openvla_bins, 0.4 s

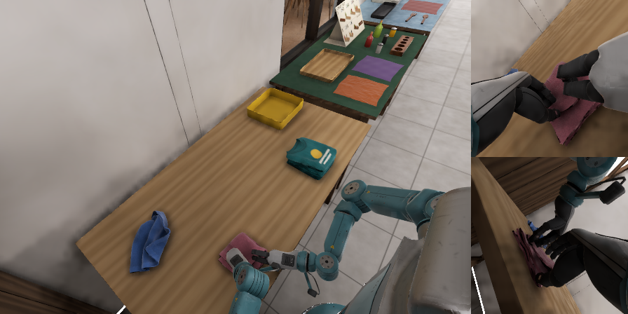R 95 359 854, -50 24 83, -84 -37 -40, 46, tips 15 16 124, 21 77 125, 4 77 126. L 14 385 847, 10 63 77, 60 58 -55, 16, tips 15 -32 125, 21 -62 126, 4 -63 126. Base. Camera 1719, -7 -66 -75

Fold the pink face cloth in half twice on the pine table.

128 128 128 128 128 128 125 128 128 128 128 128 128 128 128 128 128 128 128 128 128 128 0 128 124 127 128 132 127 128 132 128 128 128 128
